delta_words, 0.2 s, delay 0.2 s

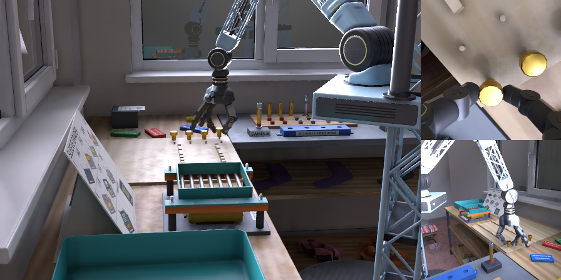R 39 573 2162, 0 100 0, -85 0 52, 24, tips 0 -25 175, 30 105 171, 0 22 177, -30 104 172. Base. Camera 627, 0 28 96, 100 0 0

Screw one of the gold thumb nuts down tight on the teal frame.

R left 1 up 76 near 10 close 15t500512496i500492504m500482493r500494503 B500500500
